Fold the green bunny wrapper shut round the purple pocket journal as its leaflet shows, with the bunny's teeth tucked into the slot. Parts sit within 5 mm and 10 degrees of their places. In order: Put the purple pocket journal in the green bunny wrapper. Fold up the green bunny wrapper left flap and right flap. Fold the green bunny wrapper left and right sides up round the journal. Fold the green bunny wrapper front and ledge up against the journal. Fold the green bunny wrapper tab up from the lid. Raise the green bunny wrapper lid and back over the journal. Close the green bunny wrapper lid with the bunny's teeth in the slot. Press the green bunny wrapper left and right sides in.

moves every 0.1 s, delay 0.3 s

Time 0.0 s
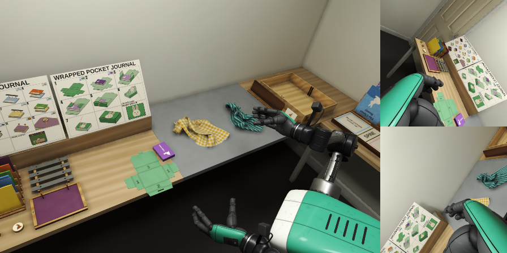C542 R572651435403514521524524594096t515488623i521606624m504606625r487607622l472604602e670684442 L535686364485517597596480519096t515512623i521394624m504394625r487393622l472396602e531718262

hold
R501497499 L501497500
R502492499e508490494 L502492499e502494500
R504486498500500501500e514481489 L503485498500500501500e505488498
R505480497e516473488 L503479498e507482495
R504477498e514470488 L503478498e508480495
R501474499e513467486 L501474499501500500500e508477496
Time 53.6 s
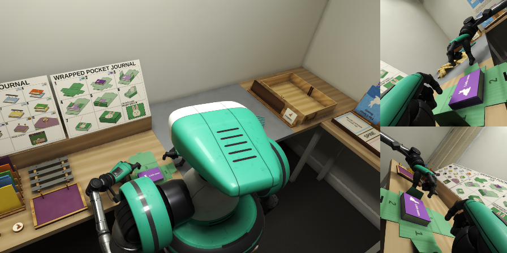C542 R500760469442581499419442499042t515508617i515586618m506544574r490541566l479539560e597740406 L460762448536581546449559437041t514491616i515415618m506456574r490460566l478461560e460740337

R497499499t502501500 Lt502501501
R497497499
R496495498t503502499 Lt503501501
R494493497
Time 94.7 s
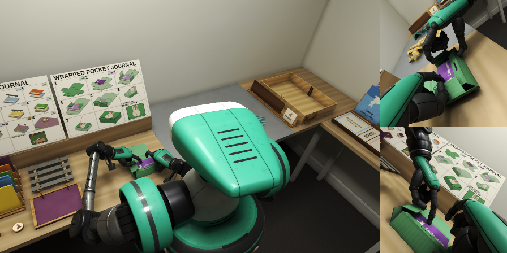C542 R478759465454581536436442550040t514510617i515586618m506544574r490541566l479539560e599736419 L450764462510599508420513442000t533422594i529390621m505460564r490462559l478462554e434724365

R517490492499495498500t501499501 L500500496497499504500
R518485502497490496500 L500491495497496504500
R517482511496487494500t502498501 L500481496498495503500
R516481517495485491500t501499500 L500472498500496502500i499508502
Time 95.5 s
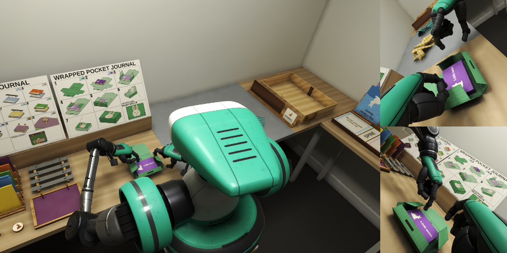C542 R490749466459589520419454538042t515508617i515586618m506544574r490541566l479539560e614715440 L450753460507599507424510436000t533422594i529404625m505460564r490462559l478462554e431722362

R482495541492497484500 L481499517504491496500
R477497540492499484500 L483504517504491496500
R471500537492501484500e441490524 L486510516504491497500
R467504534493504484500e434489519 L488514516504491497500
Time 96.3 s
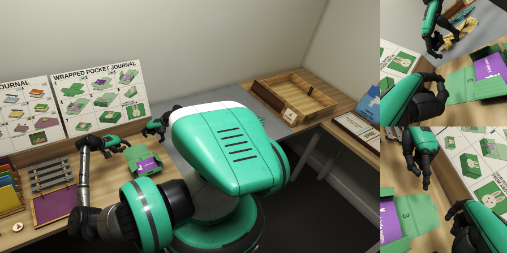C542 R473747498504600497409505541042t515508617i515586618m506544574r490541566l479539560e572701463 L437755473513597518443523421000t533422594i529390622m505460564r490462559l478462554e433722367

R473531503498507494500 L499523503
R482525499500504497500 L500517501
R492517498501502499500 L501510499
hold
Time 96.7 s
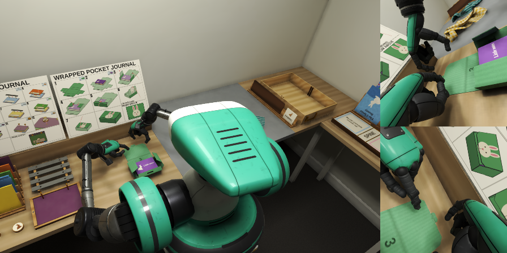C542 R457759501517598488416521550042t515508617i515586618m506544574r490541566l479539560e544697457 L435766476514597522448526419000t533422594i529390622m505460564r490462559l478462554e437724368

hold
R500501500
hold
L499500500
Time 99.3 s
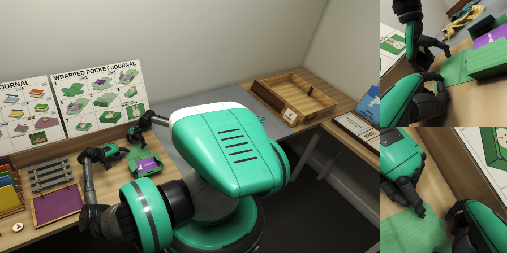C542 R456765500517598489418521554042t515508617i515586618m506544574r490541566l479539560e540699454 L434772478516596524446529421000t533422594i529388621m505460564r490462559l478462554e439724372

R502502498i500499501 Li498512504
R502501499 Li498512504
R501500499 Li498513504
R501499499i500497501
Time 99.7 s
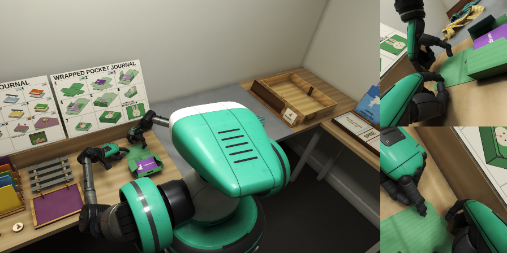C542 R457765499517598488419520555042t515508617i515586618m506544574r490541566l479539560e543700455 L435772478516596524446529421000t533422594i529389621m505460564r490462559l478462554e439724372

R502498498500500499500
R502498497 Li497513504
R502499496i501494499
R502500496i502492499 Li497513504
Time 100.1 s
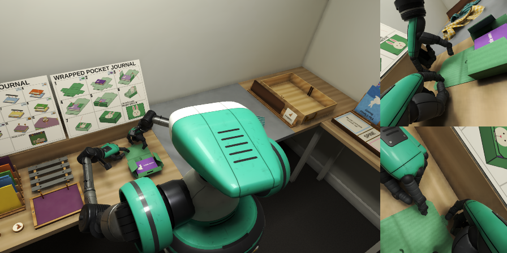C542 R457764499517598488419521555043t515508617i514589619m506544574r490541566l479539560e544700455 L435772478516596524446529421000t533422594i529389621m505460564r490462559l478462554e439724372

R502501496i503489499
R502503495i503488499 Li497513504
R502505495i503486499
R501506495i503486499
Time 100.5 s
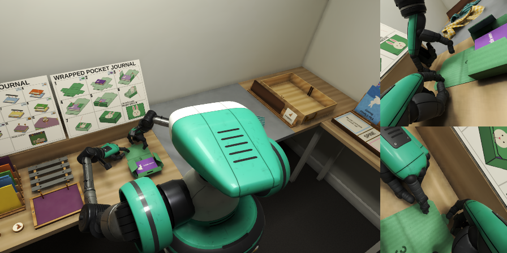C542 R458763498517598489419521555045t515508617i513592618m506544574r490541566l479539560e546701456 L435772478517596524446529421000t533422594i529390621m505460564r490462559l478462554e439724372

R501507495i504485500 Li496512503
R501508495i504485500
Ri505484500 Li495511503
Ri504485499 Li494510503
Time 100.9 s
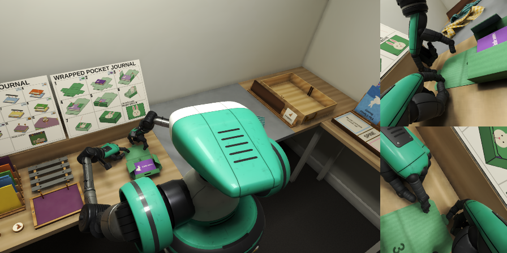C542 R459764497517598489419520556044t515508617i513590617m506544574r490541566l479539560e547701456 L435772478517596524446530421000t533422594i530391621m505460564r490462559l478462554e439724372

hold
Ri505484499
Li493509503
Ri505483499
hold
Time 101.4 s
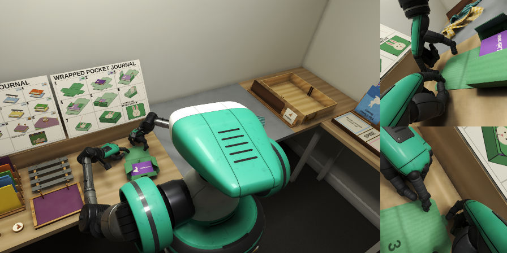C542 R459765497517598489420520556043t515508617i514588618m506544574r490541566l479539560e547702456 L435771478517595525446530421000t533422594i530392621m505460564r490462559l478462554e439724372

R498501497i503487499
R497496499i503488499 Li493510503
R497491502 L499507500
R497491503 L499495499i493509503
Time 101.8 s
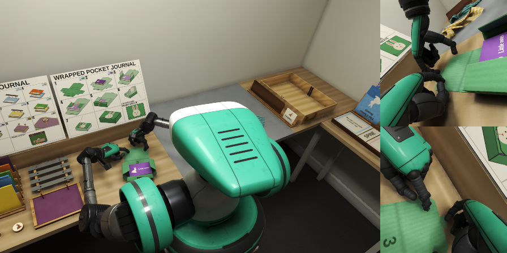C542 R459765497517598489420520556041t515508617i515584618m506544574r490541566l479539560e547702456 L435771478517595525446530422000t533422594i529392622m505460564r490462559l478462554e438724371

R499493505i500498500 L499479498496497503500
R500492507i498509501 L502462493496496503500i497504502
R502492508i497512501 L507452485496495503500i504494499
R504493507 L514455474495492503500i506491497
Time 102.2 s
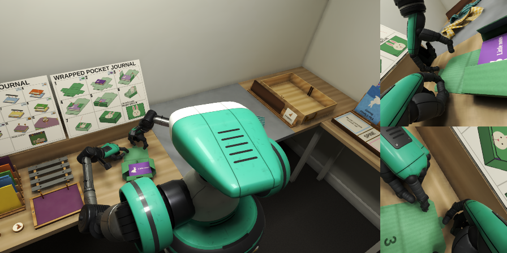C542 R458762497518598488419521555035t515508617i518573617m506544574r490541566l479539560e546700457 L435769477516596523446528421000t533422594i523398624m505460564r490462559l478462554e437724370

R506496508i499505500 L520465467495489503500
R508500508 L527477463495486502500i503495498
R508503507 L534487461494484502500
R508507504 L538497461494484502500
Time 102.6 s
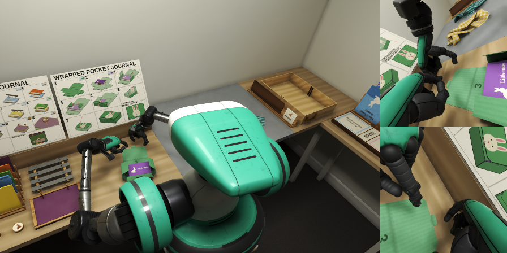C542 R459759501518598488419521555041t515508617i515584618m506544574r490541566l479539560e546698457 L439751469509598518453520414000t533422594i527394623m505460564r490462559l478462554e432724358

R506509502 L537507463496484501500
R504508500 L532522468497486500500
R502506500 L525533476497489500500
R501504500 L515534486498494500500
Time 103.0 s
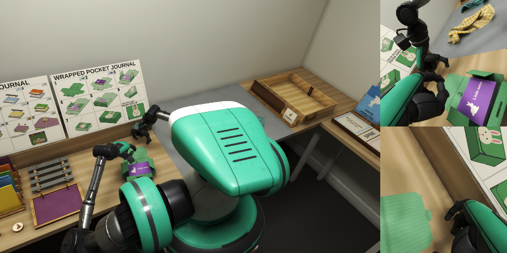C542 R463761504518598488419521555041t515508617i515585618m506544574r490541566l479539560e548699458 L454746453503599512474512404000t533422594i529390621m505460564r490462559l478462554e434728343

L506527494
L502515499499500500500
hold
L500500500
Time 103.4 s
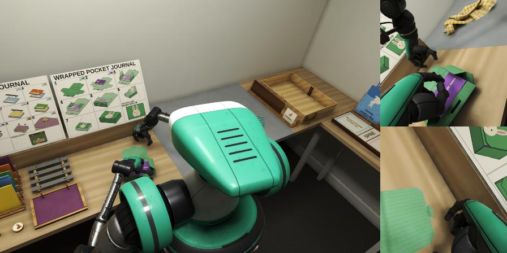C542 R463763504518598488419521555041t515508617i515585618m506544574r490541566l479539560e548700457 L463759444501600510488510401000t533422594i529390621m505460564r490462559l478462554e440732335

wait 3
R500499499
hold
hold
R500500499500501500500 L498500499500501500500
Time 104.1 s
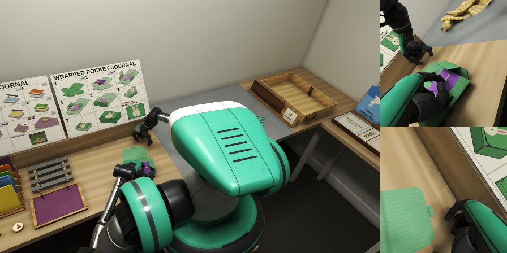C542 R463763504518598488419521555041t515508617i515585618m506544574r490541566l479539560e549700457 L463761444501600509488509401000t533422594i529390621m505460564r490462559l478462554e441732335

R497499495500506500500 L487503496500506500500
R493497490500512500500 L476506492500512500500
R491497488500515500500e498499500 L470507490500514500500
R491497488500514500500 L472506490500513500500
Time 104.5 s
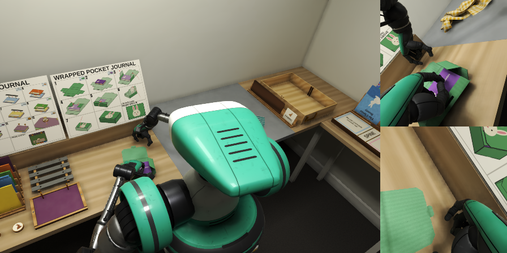C542 R463763503518598488420521556041t515508617i515585618m506544574r490541566l479539560e549700457 L462762444501600509486509401000t533422594i529390621m505460564r490462559l478462554e439730334

R489500491500508500500 L483509494500508500500
R488503492 L493512498t499500501
R493503491 L498511498i499505502
R499502489500500500500
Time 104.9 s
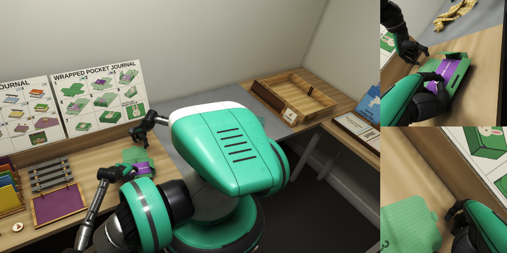C542 R460762498515598485433521571041t515508617i515585618m506544574r490541566l479539560e547700457 L451764440503600509468510406000t533422594i530386620m505460564r490462559l478462554e430723330

R502501490 L500508499497500501500i498507503
R502501492 Li497510504
R502502495 Lt500501501i497511505
R501503496 L500508499i497512505
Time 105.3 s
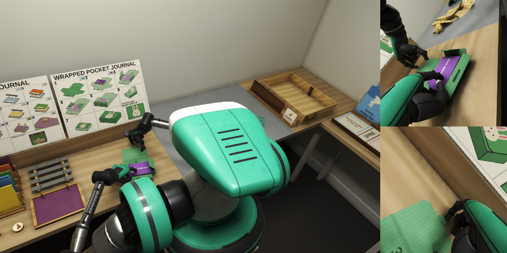C542 R457763493514598485433521571041t515508617i515585618m506544574r490541566l479539560e547702456 L451765439504599512467512407000t532422594i531383618m505460564r490462559l478462554e430723329

R500504497 Li496513505
R500504498 Li497512504
R499503499 Lt501500501i496513505
R499500500
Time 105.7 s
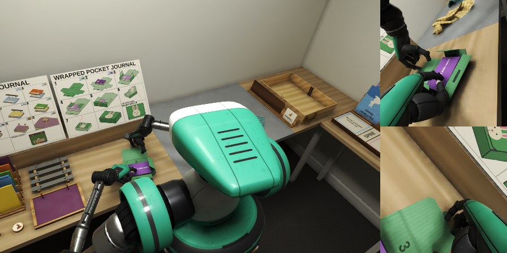C542 R458764491514598485433521571041t515508617i515585618m506544574r490541566l479539560e549703456 L451765440504599512466513407000t532422595i530384619m505460564r490462559l478462554e430723329

R499495503
R499490507 Li497514505
R503489513 Li497516505
R507492517
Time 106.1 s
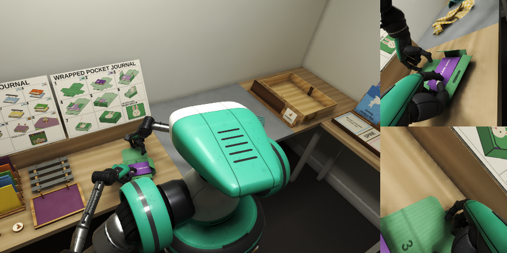C542 R458764490514598484433521571041t515508617i515585618m506544574r490541566l479539560e549703456 L451765440505599512466513407000t533422595i530385619m505460564r490462559l478462554e431723329

R514500514 Lt500500499i496517505
R517506508
R511506503 Li496517505
hold
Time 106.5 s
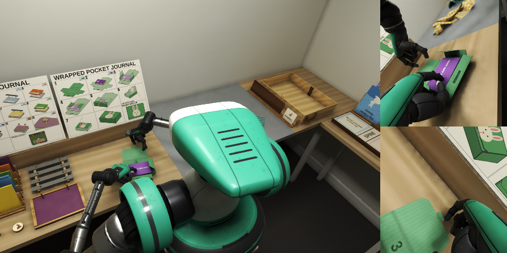C542 R460760496514598485433521571041t515508617i515585618m506544574r490541566l479539560e550701458 L451765440505599512466513407000t533422595i529386619m505460564r490462559l478462554e431723329

R499500500 Li497517506
hold
R499500501 L498507498i497518506
R499500503 L498496499i496520506
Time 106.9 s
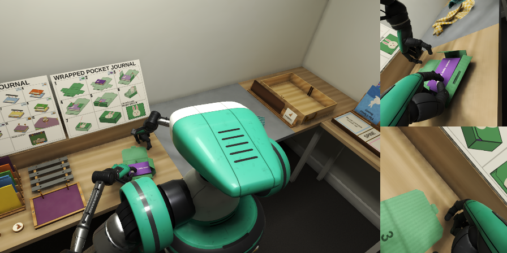C542 R465762497514598484433521571041t515508617i515585618m506544574r490541566l479539560e553702458 L451765440505599512466513407000t533422594i529387620m505460564r490462559l478462554e431723329

R498499504 L496484501496501502500i496520506
R496499505 L492471510498504501500i498515503
R494499504 L488463520500507500500i501500500
R494499502 L482472530501510499500i502490498
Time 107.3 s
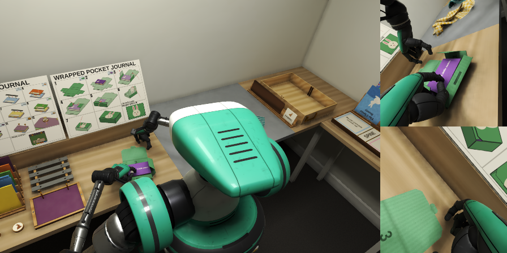C542 R464762498514598484433521571041t515508617i515585618m506544574r490541566l479539560e553702458 L450763440504599511466512407000t533422594i527398624m505460564r490462559l478462554e429722330

R493500500 L477486537502513498500i502488497
R492501499 L475497542503515498500i502490497
R492501499 L476504543504515498500i502492497
R493500499 L483512543504515497500
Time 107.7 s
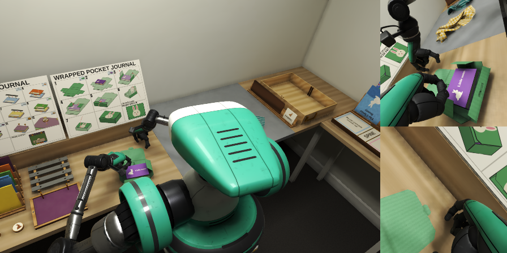C542 R462761499514598484433521571041t515508617i515585618m506544574r490541566l479539560e549701457 L443751449506599511454512412000t533422594i527400625m505460564r490462559l478462554e425720344

R493500499 L489519542505513496500
R493500498 L498528537505511496500
R492500498 L505534530504508497500
R494500498 L508533519503504499500
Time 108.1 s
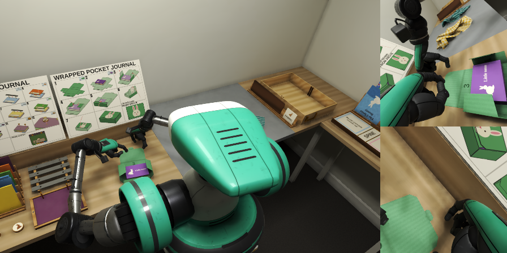C542 R458762499515598484433521571041t515508617i515585618m506544574r490541566l479539560e545700456 L434754468513598514436520426000t533422594i529391621m505460564r490462559l478462554e429717368

R496500498 L507527508
R498504499 L504521502501500501500
R500508499 L501516500
R501510498 L500513499500500500500
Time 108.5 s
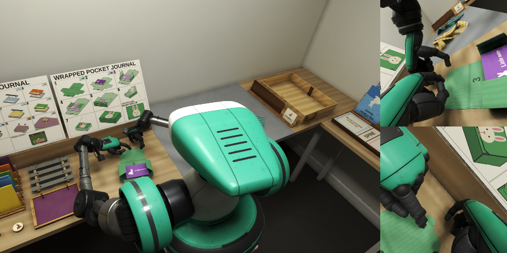C542 R455762498515598484433521571041t515508617i515585618m506544574r490541566l479539560e542700455 L436767480519597518430526434000t533422594i529390621m505460564r490462559l478462554e436716381

R500508498 L500512499
Li499502501
R500503500i500501500 L501509499
hold
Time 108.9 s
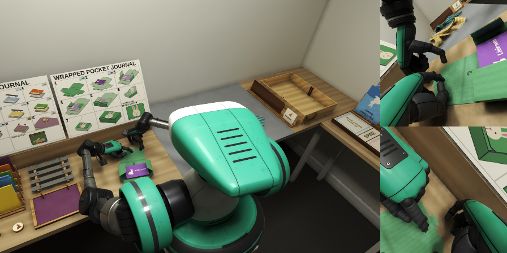C542 R455765497514598484433521571041t515508617i515585618m506544574r490541566l479539560e542701454 L437772480520596519430527434000t533422594i530387620m505460564r490462559l478462554e438716383

Li499505502
R500502500 Li499506503
R498502495
R496503491i500502501e499499500 Li499507503
